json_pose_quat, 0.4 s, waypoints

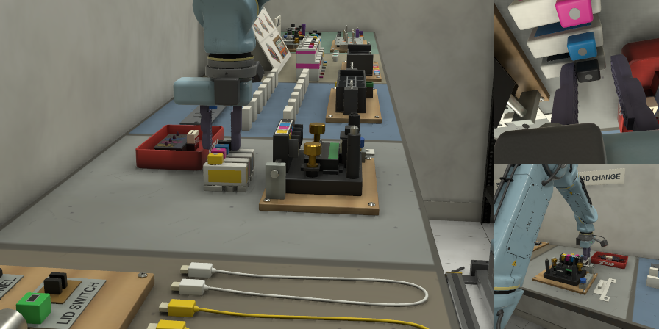R 565 -12 899, 0 0 -100, 100 0 0, 29. Base. Camera 406 961 1141, 13 -95 -27, -99 -14 -1
{"arm": {"position": [0.565, -0.012, 0.899], "rotation": [0.001, 0.707, 0.707, 0.000], "gripper": 0.029}, "base": [0.000, 0.000, 0.000]}

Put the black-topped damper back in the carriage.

{"arm": {"rotation": [0.000, 0.709, 0.706, 0.000], "gripper": 0.000}}
